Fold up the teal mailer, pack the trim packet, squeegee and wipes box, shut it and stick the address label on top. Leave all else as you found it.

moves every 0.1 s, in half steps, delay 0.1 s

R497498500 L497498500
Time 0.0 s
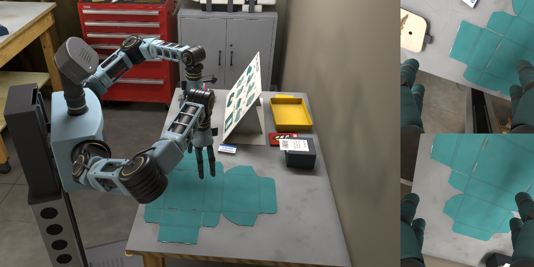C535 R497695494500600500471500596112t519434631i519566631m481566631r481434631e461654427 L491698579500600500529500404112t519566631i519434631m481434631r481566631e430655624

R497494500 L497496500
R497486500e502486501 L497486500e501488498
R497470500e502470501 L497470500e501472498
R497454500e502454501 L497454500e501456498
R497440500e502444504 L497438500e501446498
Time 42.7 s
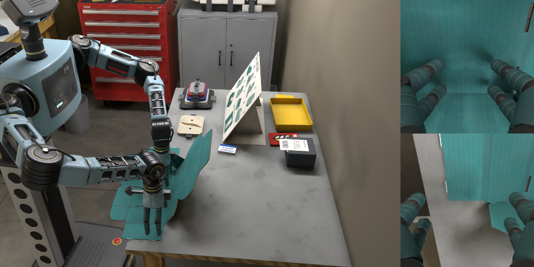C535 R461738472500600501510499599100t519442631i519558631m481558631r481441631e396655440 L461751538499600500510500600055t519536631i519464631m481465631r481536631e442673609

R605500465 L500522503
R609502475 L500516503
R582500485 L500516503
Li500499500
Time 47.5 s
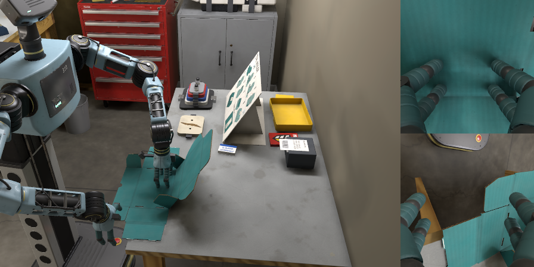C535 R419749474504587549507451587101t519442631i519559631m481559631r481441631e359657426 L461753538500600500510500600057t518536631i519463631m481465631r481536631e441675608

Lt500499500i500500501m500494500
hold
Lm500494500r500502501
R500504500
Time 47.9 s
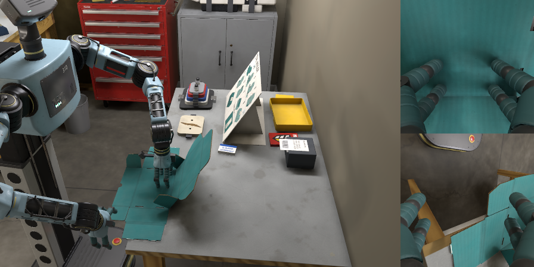C535 R417750473505585553508447584101t519442631i519559631m481558631r481441631e357657425 L461753538500600500510500599057t519536631i519463631m481463631r481537631e441675608

R501524496508500499500 Lr500501501
R503550490518500498500 Li500501500m500499500r500499501
R505570484527500497500 Lt500495500i500508499m500508500r500492500
R505580484530500497500 Lt500490499i500514498m500516499r500486499
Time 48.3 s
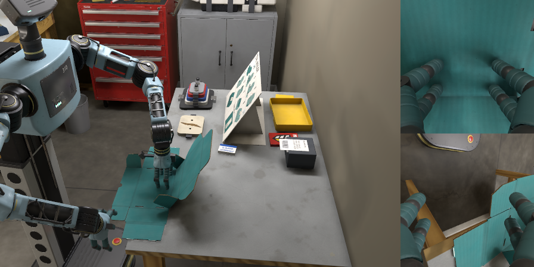C535 R417753472505582556507443582101t519442631i519559631m481558631r481441631e358658426 L461753537500600500510500599057t519537631i519464631m481459631r481537631e441675608

R504590495527500497500e551562522 L499516504500500500500t500488498i500518497m500519497r500482497
R503592512522500496500e549570528 Lt500491499i500512498m500516498r500484498
R503572540e536560526 Lt500499500i500501500m500510499r500492499
R504542560 Lt500503501i500494502m500503501r500500501
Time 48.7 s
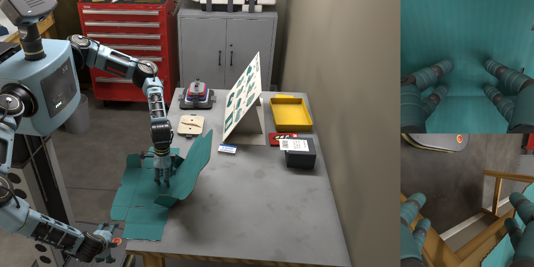C535 R418766471505572569506431572101t519442631i519559631m481558631r481441631e366668429 L461753538501600500510500599033t519528630i519478629m481470630r481527630e441675608

R505498558 Lt500504501i500492502m500499501r500505501
R503464544 Lt500505501i500492501m500497501r500506501
R504436532494502501500 Li500491501m500496501r500507501
R503422530487500501500 Lt500505501i500491501m500495501r500508501
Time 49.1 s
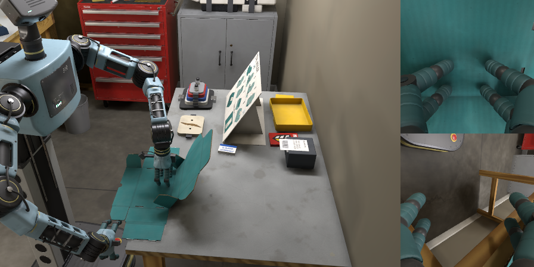C535 R419769479506571571506429570101t519442631i519559631m481558631r481441631e368671430 L461753537500600500510500599036t519528630i519476630m481472630r481525630e441675608

R503418534479500502500 Lt500506501
R504422542470500503500 Li500493501m500494501r500507501
R504432552465500504500
R504442562460500503500 Li500494501
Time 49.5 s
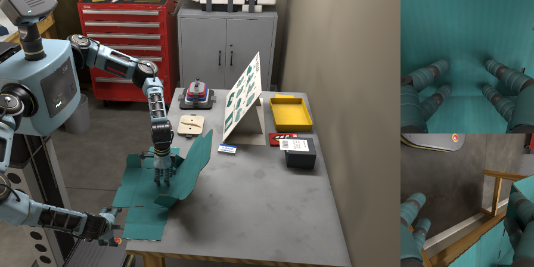C535 R419757483505577563507437577100t519442631i519558631m481558631r481441631e364663427 L461753537500600500510500599041t519529630i519472630m481472630r481528630e441675608

R507460569456500503500e550478506 Lr500506501
R508476570453500503500e575484515 Lm500494501
R507492565450500504500
R507502555450500504500
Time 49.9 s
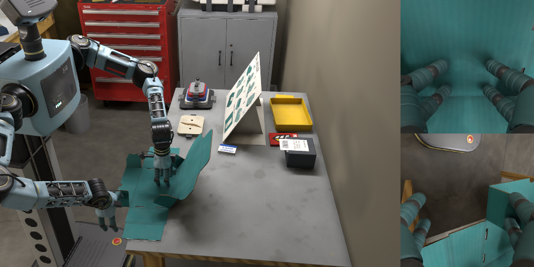C535 R419750493503590544507456589099t519442631i519557631m481557631r481441631e370659427 L461753537500600500510500599042t519529630i519471630m481471630r481529630e441675608

R507510545454502502500 Lt500506501
R507514535461502499500
R505512524474502498500 L498514506m500494501
Rm500501500
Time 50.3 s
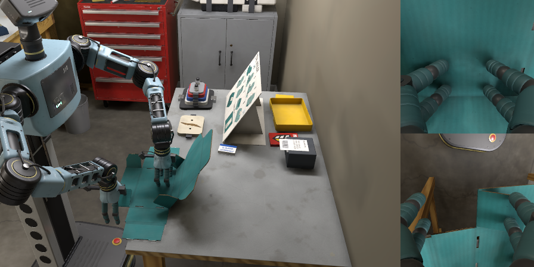C535 R420752500502598520508480598100t519442631i519558631m481558631r481441631e384660433 L461753537500600500510500599043t519530630i519471630m481471630r481529630e441675608

hold
hold
hold
Rm500499500
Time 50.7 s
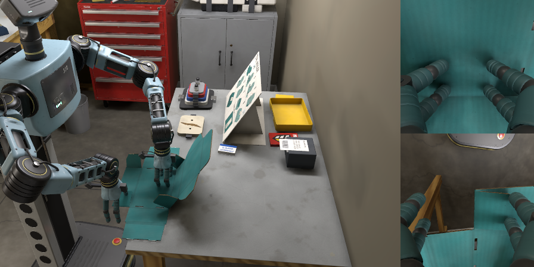C535 R421752501502599514509486599100t519442631i519558631m481559631r481441631e388660435 L461753537500600500510500599044t519530630i519470630m481470630r481530630e441675608

hold
hold
R500500503
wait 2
R496498502499500502500
R478486499496500502500
R457472501492500501500
R433468508487500501500
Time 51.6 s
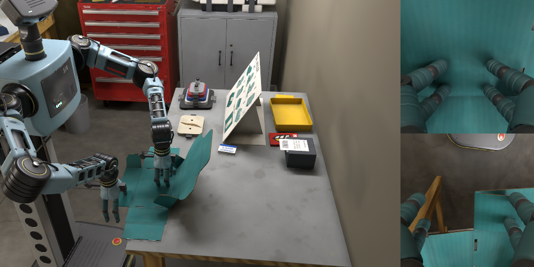C535 R419751501502599513509486599100t519442631i519558631m481558631r481441631e388660435 L461753537500600500510500599044t519530630i519470630m481470630r481530630e441675608

R422472515484500501500
R438484517
Rm500501500
R485498507496500502500
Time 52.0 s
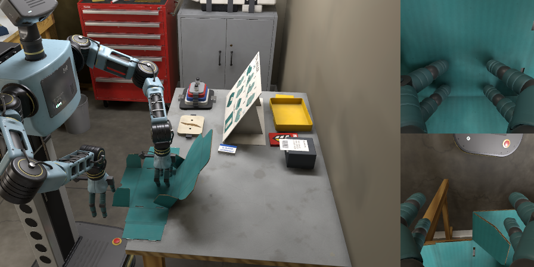C535 R409747503502600507509493599100t519442631i519558631m481558631r481441631e386660434 L461753537500600500510500599044t519530630i519470630m481470630r481530630e441675608

hold
hold
hold
Rm500499500
